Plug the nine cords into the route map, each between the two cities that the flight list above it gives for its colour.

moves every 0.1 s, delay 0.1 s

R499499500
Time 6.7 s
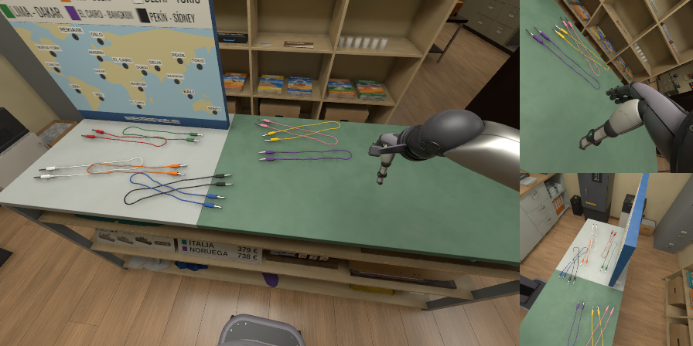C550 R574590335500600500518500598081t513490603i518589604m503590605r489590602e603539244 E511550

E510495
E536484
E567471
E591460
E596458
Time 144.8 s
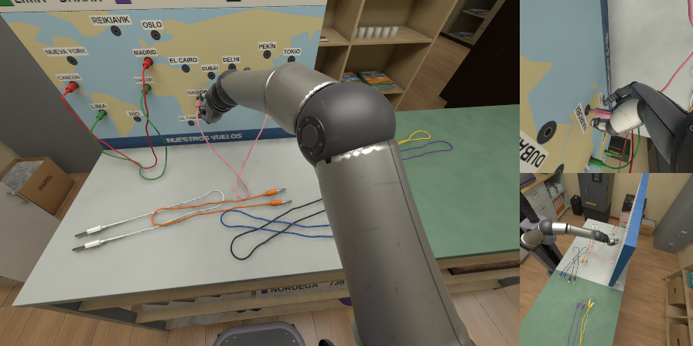C548 R461575387431506572500600492019t513520604i512566605m506537563r492534556e524529293 E494549

R497502492i501493500
R496502492
R496502494
hold
hold
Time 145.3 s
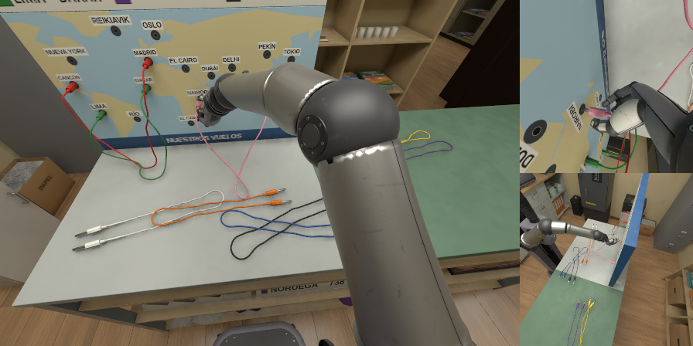C548 R460576385431506572500600492016t513520604i513560605m506537563r492534556e523528292 E494549

hold
hold
hold
R499500499r500499500
R498500500
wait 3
Rt500504500i500497500
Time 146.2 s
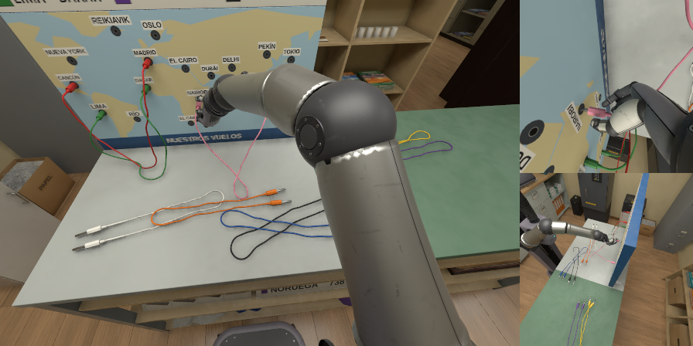C548 R459577385431506572500600492016t513520604i513559605m506537563r492533556e523528292 E494549

Ri500496500
Rt500504500r500501500
Rt500504500i500496500
Rt500504500i500496500
Ri500496500
Rt500504500i500496500
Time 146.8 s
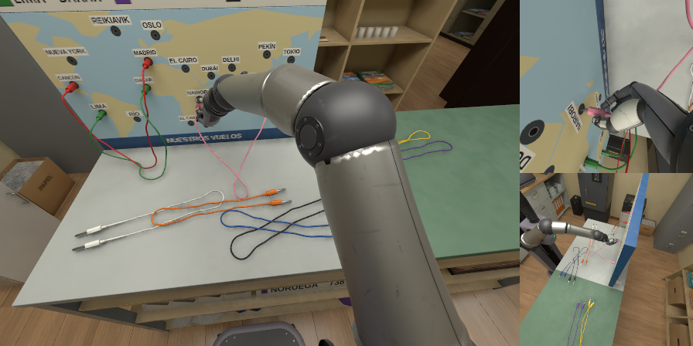C548 R459577385431506572500600492007t513526604i513554605m506537563r492534555e523528292 E494549

Rt500504500i500496500
Rt500502499i500498499
Rt501509497i502491497m500500498r500500499
Rt501515495i502485495m500500497r500500497
Rt502517494i503484494
Rm500500497
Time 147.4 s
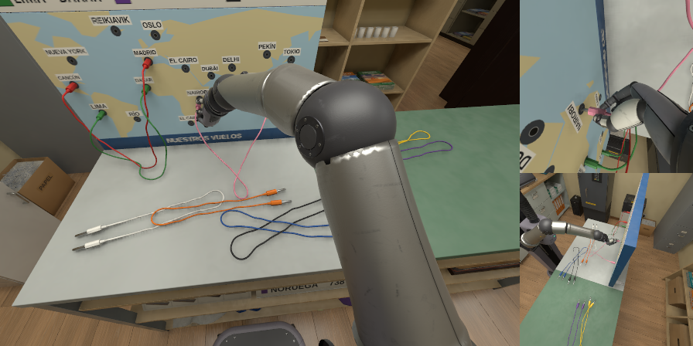C548 R459577385431506572500600492003t513528604i513550605m506537560r492534554e523528292 E494549

Rm500500497r500500498
Rr500500498
Rt501516495m500500497r500500498
hold
Rm500500497r500500498
hold
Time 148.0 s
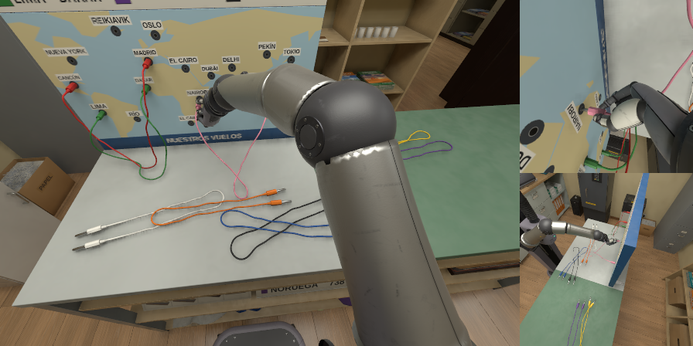C548 R459577385431506572500600492002t513529604i514550605m506537556r492534551e523528292 E494549

Rt502519493i502482493r500500498
R499499500t503528486i504473486m500501499r500501498
R499499501t504531484i505471484
R499499501i506471484m500501499
Rr500501499
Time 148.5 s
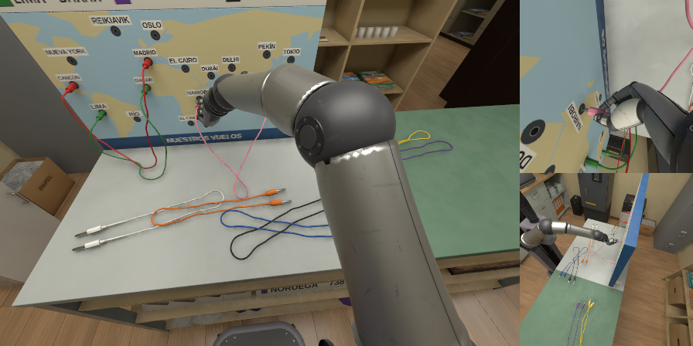C548 R459576385431506572500600492001t513530604i514550605m506538553r492535548e523528292 E494549

R499499502
R499499504
R499498508
R498497512
R498497514
R498497515
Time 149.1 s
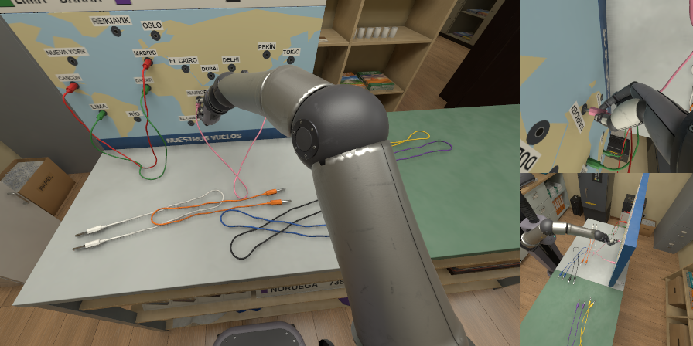C548 R459576387431506572500600491001t511530604i513550605m506538553r492536547e522530294 E494549

R497497518
R497496519
hold
R493497510
Rt503516492i504476487
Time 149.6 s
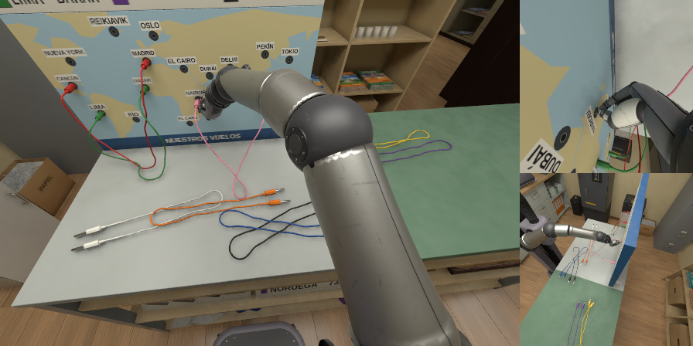C548 R460575392431506572500600492000t512541600i514546604m506538553r492536547e520534295 E494549

Rt504515492
Rt501493505i499500502m499499509r500498509
Rt501494505i499499502
Rt501488504i499506501m500500505r500499505
R496500499t501484501i498517500m500500503r500500502
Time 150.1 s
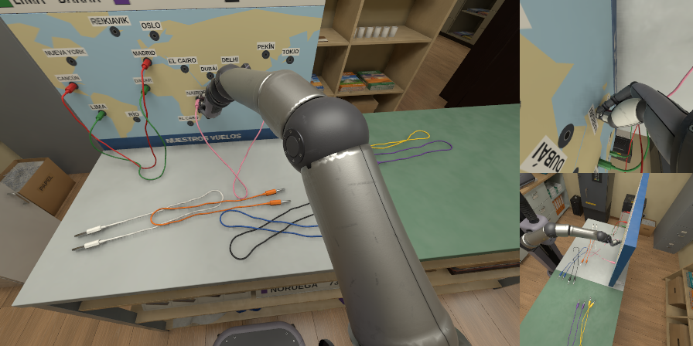C548 R460575392431506572500600492000t512534604i514544605m505537561r492534555e520534296 E494549

R499500499i498521499
Rt501486500i497523500
R499501497t502490500i497520500
R499500492t502493499i499504500
R498501485i500495501
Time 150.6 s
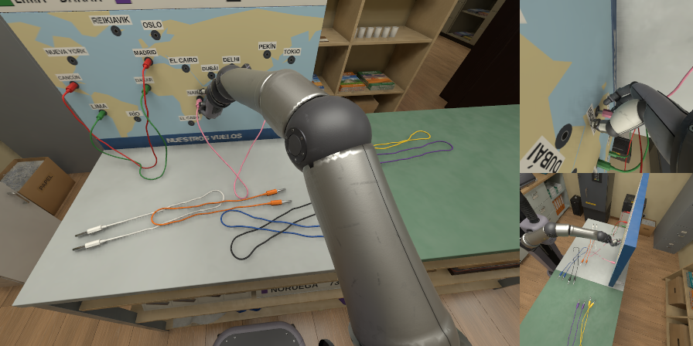C548 R460575392431506572500600492021t512518604i512567604m505537562r492534555e521534296 E494549

R497504478t501501500i501492501
R497504476t500503501i501494501
R498503481t499504501
hold
hold
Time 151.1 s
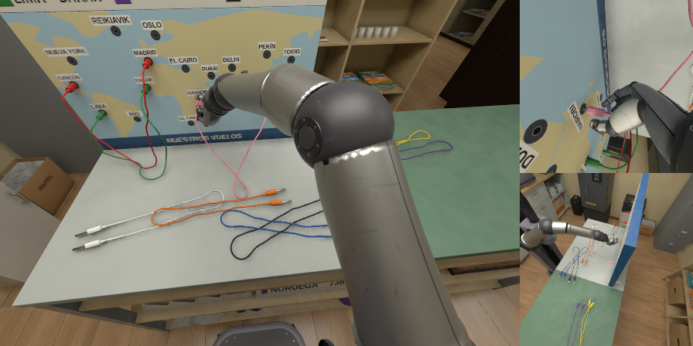C548 R459576385431506572500600492017t513519605i513560605m505536562r492534555e523529292 E494549

hold
Rr500500501
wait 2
R499500501
R499500502
R499500504
R499500504
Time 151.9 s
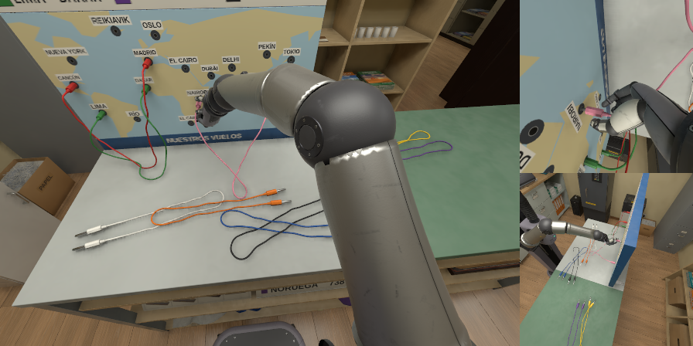C548 R459577385431506572500600492016t512519605i513559605m505536562r492534556e523528292 E494549

Rr500500499
hold
R499499500
hold
Rt500506500i500495500
hold
Rt500506500i500494500
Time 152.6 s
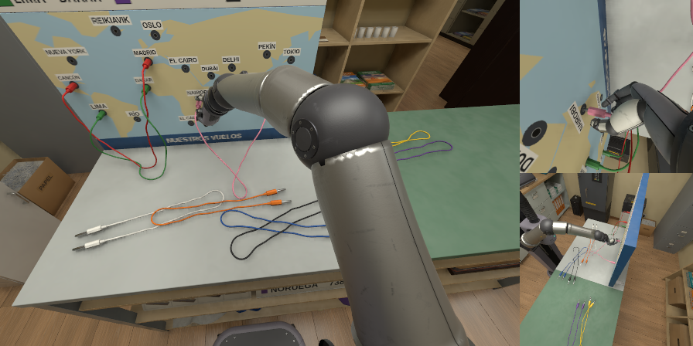C548 R459577386431506572500600492015t512521605i513559606m505536562r492534555e522529293 E494549

Rt500505500i500494500
Rt500505500i500494500
Rt500501500i501494500
Rt500503499i500497499
Rt501510497i502491497m500500499
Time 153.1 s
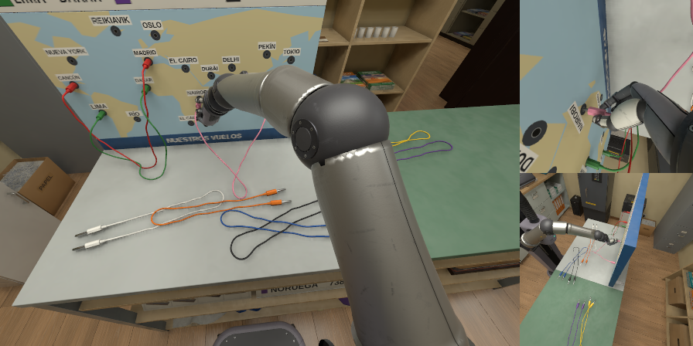C548 R459577386431506572500600492005t512526605i513551606m505536562r492534555e522529293 E494549

Rt501516495i502485495m500500497r500500497
Rt502519494i503482494
Ri503483493m500500497
Rm500500497r500500498
Ri503483493r500500498
Rm500500497r500500498
